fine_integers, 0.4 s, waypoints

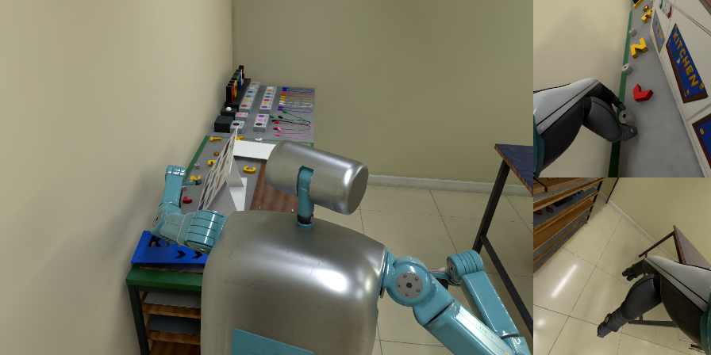R 335 -365 901, -12 1 -99, 99 0 -12, 96, tips 15 -12 123, 21 106 124, 4 106 125. L 565 642 852, 0 0 -100, -71 -70 0, 23, tips 16 -20 125, 16 -73 126, 6 -43 75. Base. Camera -673 -160 1820, 82 28 -50, 33 -94 2
33503,-36491,90065,-21556,-21585,1241,9600,1503,-1205,12307,2122,10565,12425,404,10633,12532,56465,64240,85168,28993,-12097,-65,2262,1551,-2041,12451,1551,-7260,12562,627,-4346,7455,0,0,0

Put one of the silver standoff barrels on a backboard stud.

33521,-36484,90029,-21556,-21586,1242,9600,1500,-1198,12308,2123,10560,12426,403,10630,12534,56481,64298,84283,28990,-12095,-68,2211,1556,-2052,12453,1543,-7233,12562,574,-4356,7454,3,-15,0
